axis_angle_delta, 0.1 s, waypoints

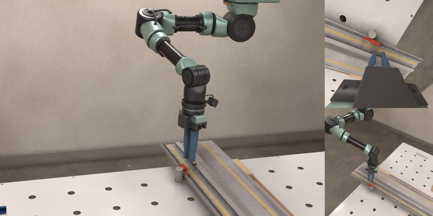R 304 260 58, 1 0 -100, 33 -95 0, 14. Camera 815 1504 690, -30 -89 -34, -95 30 5

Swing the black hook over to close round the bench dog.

position: -0.8 0.4 -0.2; rotation: 0.00 0.01 1.00 4.8
